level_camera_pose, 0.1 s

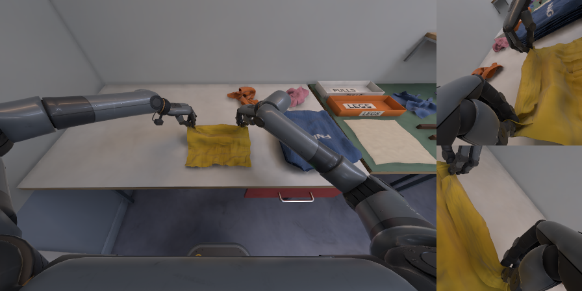R 112 487 507, -5 100 8, -55 -9 83, 0, tips 17 46 120, 24 58 125, 6 58 124, -13 52 121. L -132 481 501, 16 98 8, -84 18 -52, 0, tips 16 -49 120, 24 -56 124, 6 -58 125, -13 -51 121. Base. Head 0 52. Camera 1358, 0 78 62, 100 0 0
R528622377495600508445491583000t500500500i500500500m500500500r500500500 L467620375516598508416518448000t500500500i500500500m500500500r500500500 B500500500 E500500

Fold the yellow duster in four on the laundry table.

R529624381495600508445491583000t505527484i498478490m500489495 L466622380515598508417517446000t505476486i498521490m500512494 E501500
